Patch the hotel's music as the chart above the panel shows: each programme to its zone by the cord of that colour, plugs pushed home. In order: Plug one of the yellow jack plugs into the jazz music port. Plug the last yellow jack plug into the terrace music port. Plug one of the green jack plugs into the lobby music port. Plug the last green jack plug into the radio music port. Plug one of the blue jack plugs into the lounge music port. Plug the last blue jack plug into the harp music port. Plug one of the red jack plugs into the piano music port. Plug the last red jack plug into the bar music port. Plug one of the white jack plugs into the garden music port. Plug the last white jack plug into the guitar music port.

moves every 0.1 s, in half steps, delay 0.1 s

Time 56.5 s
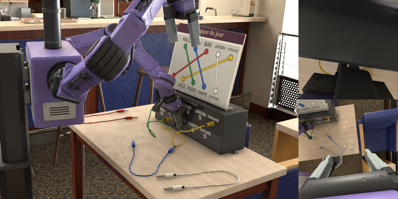C518 R530545534522597511557496418094e477547480 L538651641532593520553500415012e464560677

hold
L498502500500500502511
hold
L498500498
hold
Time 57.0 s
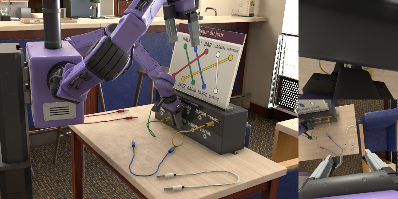C518 R530545534522597511557496418094e477547480 L538651641532593520553500415023e464560677

L498494498
L491474493500498500500
L478450487500494500500
L453418471500486500500
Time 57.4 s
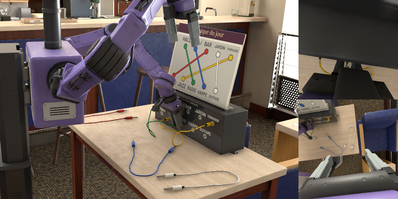C518 R530545534522597511557496418094e477547480 L538651640531593520553500415023e464559677

L427396453500474500500
L400392433500458500500
L379402417500442500506
L364436399500422502500
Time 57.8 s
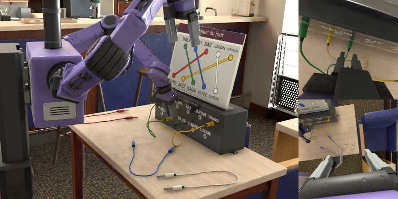C518 R530545534522597511557496418094e477547480 L531639636530593522560500420023e460549676

L358472388500408502500
L357518382500398502500
L365554382498398502500
L386584401498408502500
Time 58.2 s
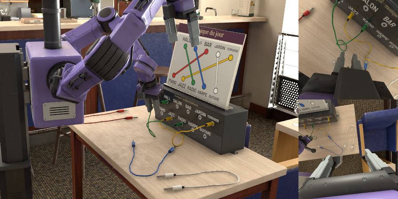C518 R530545534522597511557496418094e477547480 L508630619517593533589499455029e459542666

L413602425498424502500e544566432
L444600453500446500500e537568451
L467588473500464500500e527558467
L484558486e516538485
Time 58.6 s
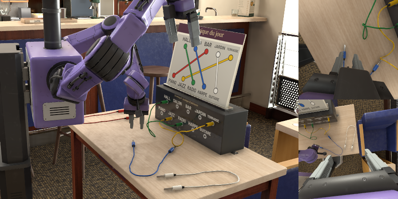C518 R530545534522597511557496418094e477547480 L492643606501593536600500498029e466550654

L493532495
hold
L500504500
hold
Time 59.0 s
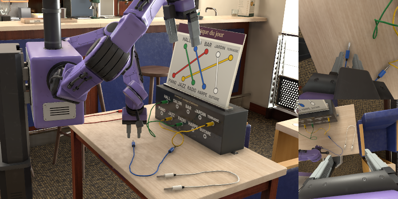C518 R530545534522597511557496418094e477547480 L490651604498593536600500506029e468555652

hold
hold
L500518500500498500500
L500538498
L500550498498496500500
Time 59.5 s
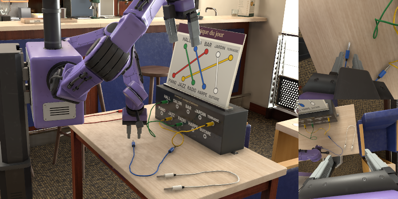C518 R530545534522597511557496418094e477547480 L490652604498593536600500507029e468556652

L500550498
L500540498
L500530500
hold
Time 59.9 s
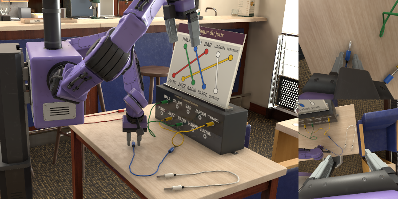C518 R530545534522597511557496418094e477547480 L490659604497593535600501508029e470561651

hold
hold
hold
L498500500500500500470
hold
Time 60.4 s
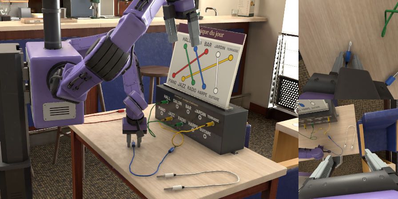C518 R530545534522597511557496418094e477547480 L490661604497594535600500508029e470562650

hold
hold
L500500500
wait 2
L502476502500502500500
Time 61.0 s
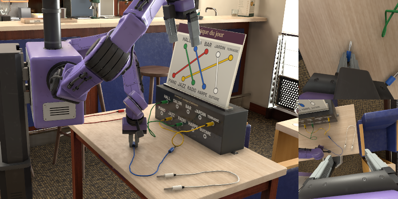C518 R530545534522597511557496418094e477547480 L490661604497593535600500508012e470562650

L503448506500504500500
L511410518500514500500
L522384535500528500500
L539376563500554500500
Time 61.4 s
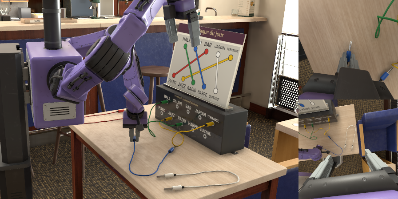C518 R530545534522597511557496418094e477547480 L491653605498594535600500504012e469558652

L553384589500576500500
L563408611500596500500
L569432622502606500500
L582458626502608500500
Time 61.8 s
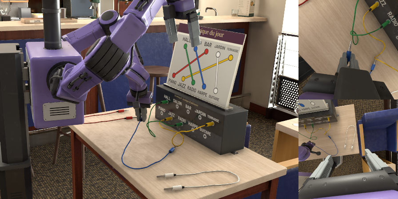C518 R530545534522597511557496418094e477547480 L499635618512594532594500465012e461545664

L593476623502602500500
L601494609502582500500
L600504593502560500500
L589512573502538500500
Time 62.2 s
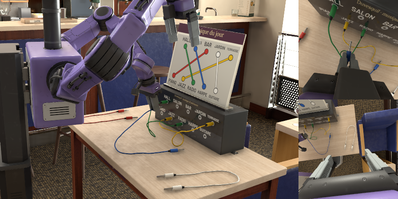C518 R530544534522597511557496418094e477547480 L512631634526594523568500426012e453542681

L572514553500522500500
L546512531
hold
hold
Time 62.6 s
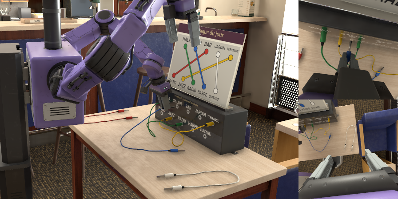C518 R530545534522597511557496418094e477547480 L525634644529594519554500416012e453546686

L502500502
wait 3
L502500502
L507500503502500498500
L509500505
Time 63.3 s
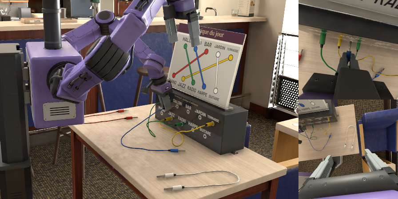C518 R530545534522597511557496418094e477547480 L525634645530594519554500416012e453547686

L511500506
L511500506
L511500508
L511500508
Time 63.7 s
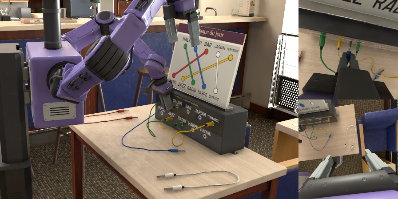C518 R530545534522597511557496418094e477547480 L527634645530593519554500416012e453547685

L511500508
L511500508
L511500508
L511500508
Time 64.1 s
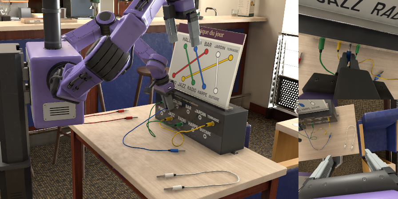C518 R530545534522597511557496418094e477547480 L528634646531593519554500416012e454547685

L514500510500500500500
L516500512
L516500512
L514500512
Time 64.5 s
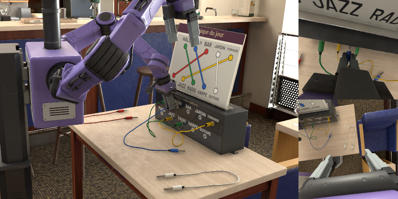C518 R529544534522597511557496418094e477547480 L530634647530593519553500415012e454548685

L516500512
L518500513
L521502515
L523502516
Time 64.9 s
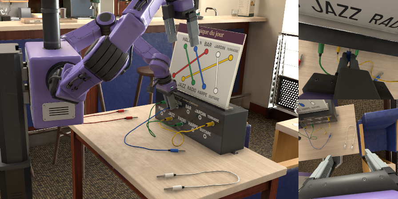C518 R529544534522597511557496418094e477547480 L531634648529594519553500415012e455549685

L523502516
hold
hold
L507502505
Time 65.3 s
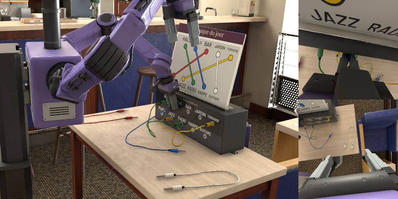C518 R529544534522597511557496418094e477547480 L533634649530594519553500415012e455549685

L503502504
L500502502
L496502499
hold
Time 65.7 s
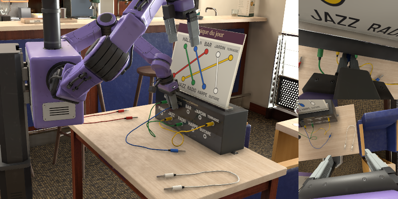C518 R529544534522597511557496418094e477547480 L533634649530594519553500415012e455549685

hold
hold
hold
L496500499500500502512
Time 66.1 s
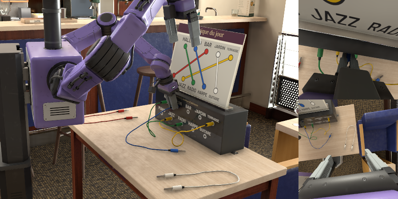C518 R530545534522597511557496418094e477547480 L533634649531593519553500415012e455549685

hold
hold
hold
L495488497
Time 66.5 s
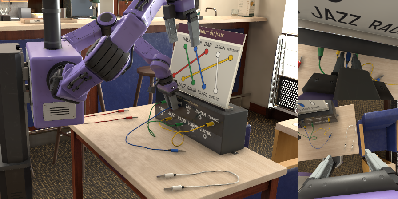C518 R530545534522597511557496418094e477547480 L532634649530593520553500415024e455549685

L489470492500502500500
L469452475500506498500
L446444452500514498500
L430454420500526498500
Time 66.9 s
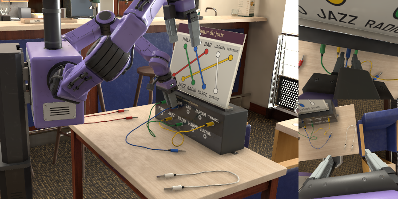C518 R530545534522597511557496418094e477547480 L530630647531593519552500415024e453547685

L431474388500538500500
L453498362502548500506
L485518344502552500500
L514532338502552498500
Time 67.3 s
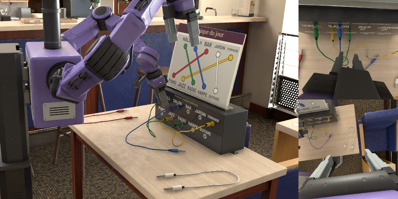C518 R529544534522597511557496418094e477547480 L521625631535593513534500406030e451542684

L536540336500552498500
L545552341500550498500
L546564349498550498500
L539578370497546496500
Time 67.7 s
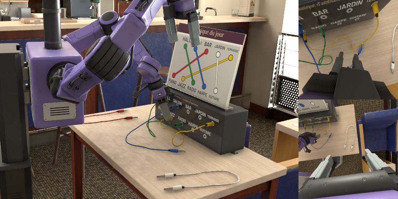C518 R530545534522597511557496418094e477547480 L525632606538593504508501400030e461546670

L532588397497540496500
L523588429497530496500
L514582459500520498500
L507562481500512498500
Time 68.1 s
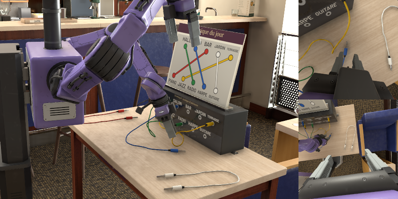C518 R530545534522597511557496418094e477547480 L530645590538592496488501401030e468557658

L503538493
hold
hold
hold
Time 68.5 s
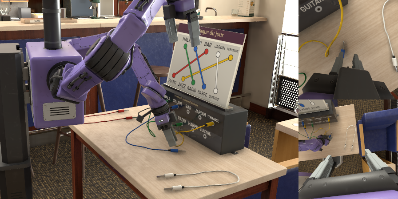C518 R530545534522597511557496418094e477547480 L530651588539592494484501401030e470562656

L500500500
hold
L500508502498498500500
L502522510498492500500
L503530520498488500500
L505528530498488500500
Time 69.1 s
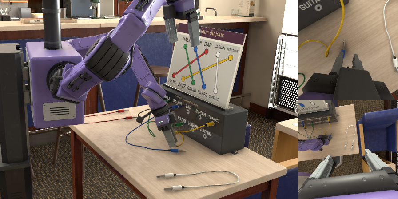C518 R530545534522597511557496418094e477547480 L530652589539592494486500401030e470563656

L505518530
L504508522500496500500
hold
hold
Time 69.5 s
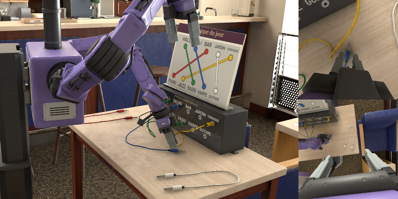C518 R530545534522597511557496418094e477547480 L531655593539592495490499401030e470565658

L500500502
hold
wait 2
L498510500
L498518500
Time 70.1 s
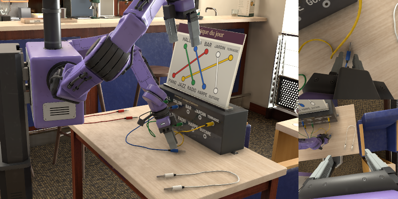C518 R530545534522597511557496418094e477547480 L531656593539592496490500400030e470565658

L498524500
L498522500
L498520500
L498516500502500500500
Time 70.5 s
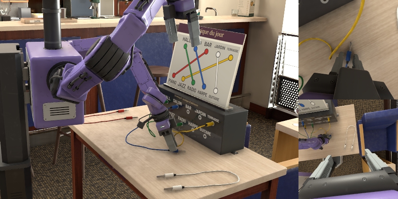C518 R530545534522597511557496418094e477547480 L531658593539592496490500400030e471566657

L500512500
L500506500
hold
hold
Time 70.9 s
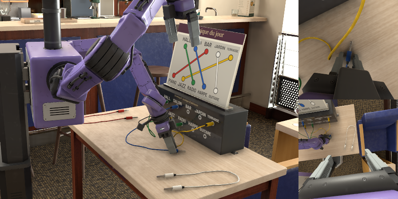C518 R530545534522597511557496418094e477547480 L531660593539592497490500400030e471567656

L500502502500500500470
hold
hold
hold
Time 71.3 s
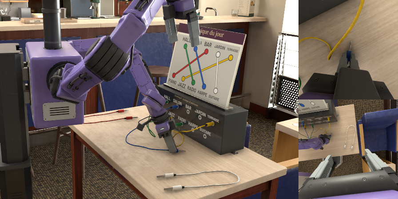C518 R530545534522597511557496418094e477547480 L531660593539592497490500400012e471567656

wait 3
L497488484
L497470468
L496434464500498500500
L496400478500494500500
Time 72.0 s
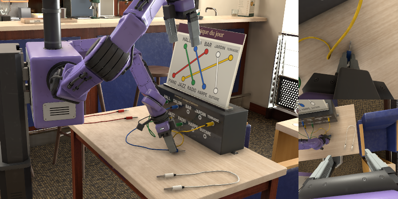C518 R530545534522597511557496418094e477547480 L531659592539592496490500400012e471567656

L496376511500480500500
L496368547500462500500
L488394587500436500500e465416532
L484432612500418500500
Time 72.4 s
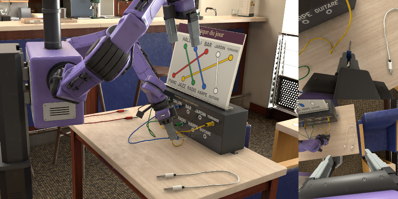C518 R530545534522597511557496418094e477547480 L530646590539592498495500400012e468557656

L501494619500414500500
L525544613500422502500
L548576593500444502500
L559584573500464500500
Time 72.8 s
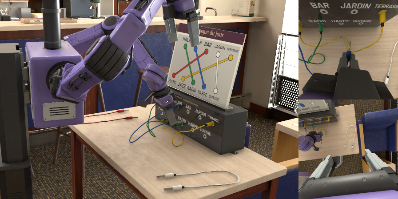C518 R529544534522597511557496418094e477547480 L530637608536592515539500408012e465551661

L555572554
L547556537502490498500
L530534523
hold
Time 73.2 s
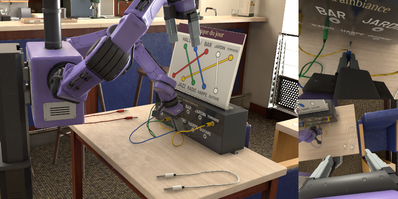C518 R530545534522597511557496418094e477547480 L538648617533592520553500415012e469560660

hold
hold
hold
hold
L502500502498502500500
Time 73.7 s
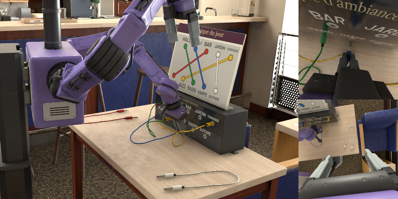C518 R530545534522597511557496418094e477547480 L541651619533592522554500416012e469562659

L507502503
L511502504
L511502506
L511500506
L511500506
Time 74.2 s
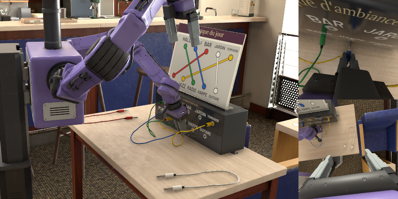C518 R530545534522597511557496418094e477547480 L542651620533592521553500415012e469563660

L511498508
L511500508
L514500510
L514500510
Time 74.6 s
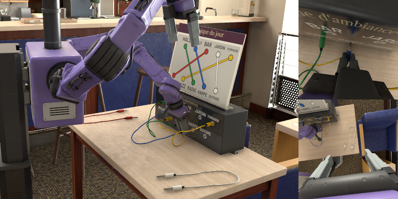C518 R530545534522597511557496418094e477547480 L544651621533592521553500415012e470563660

L511500508
L511500508
L514500510
L516500512
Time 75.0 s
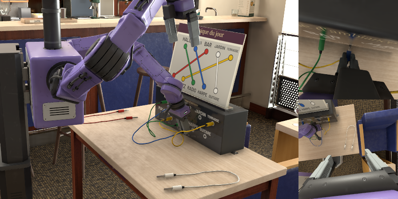C518 R529544534522597511557496418094e477547480 L545651621533592520553500415012e470564660

L518500511
L516500512
L518500513
L521500515
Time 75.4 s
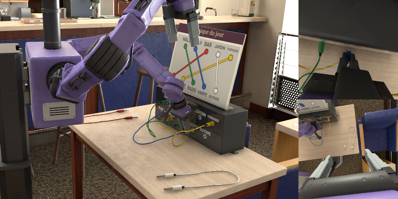C518 R529544534522597511557496418094e477547480 L546651622532592520553500415012e470565660

L523500516
L525500516
hold
hold
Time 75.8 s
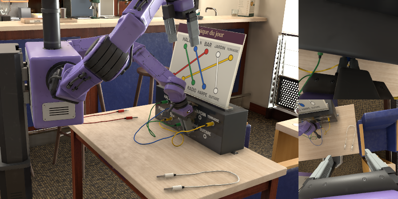C518 R529544534522597511557496418094e477547480 L548651623532593520553500415012e470566660

L507500505
L502500502
L498500500
L496500499
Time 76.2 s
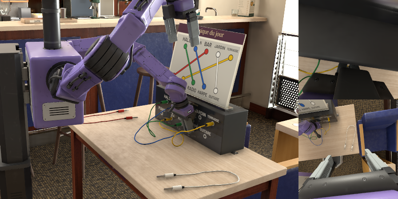C518 R529544534522597511557496418094e477547480 L549651624532592520553500415012e470566659

hold
hold
L496500499
hold
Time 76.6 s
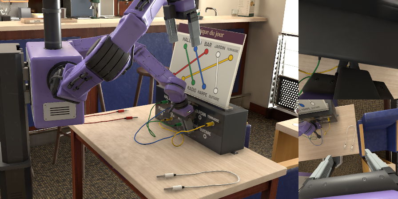C518 R530545534522597511557496418094e477547480 L549651624533592520553500415012e470566660

hold
L496500499500500502512
hold
hold
L498500498500500500500
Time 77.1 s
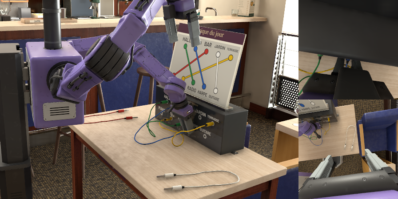C518 R530545534522597511557496418094e477547480 L548651624533592521553500415024e470566660

L495488497
L487466492
L469436485500502500500
L443408477500504500500
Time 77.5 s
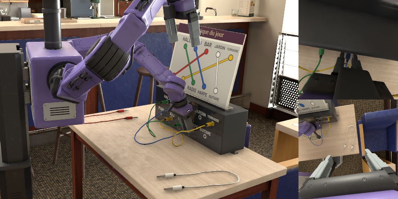C518 R530545534522597511557496418094e477547480 L547649623533592521553500415024e470564660

L414396480498506502500
L386396496498510502500
L367416530499512504506
L361440569499512504500
